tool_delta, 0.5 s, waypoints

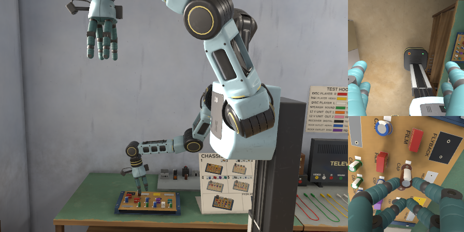R -141 622 1396, 22 97 5, -25 1 97, 14, tips 18 -15 131, 19 15 130, -19 6 131, -19 -6 131. L -185 -28 769, 0 100 0, -4 0 100, 112, tips 19 66 131, 19 -66 131, -19 -66 131, -19 66 131. Base. Camera 702, 1 17 99, 100 -3 0

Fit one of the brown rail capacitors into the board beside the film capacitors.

R501500504499501500486t500505498i502491497m500493497r500507497 L501500500 B500500500
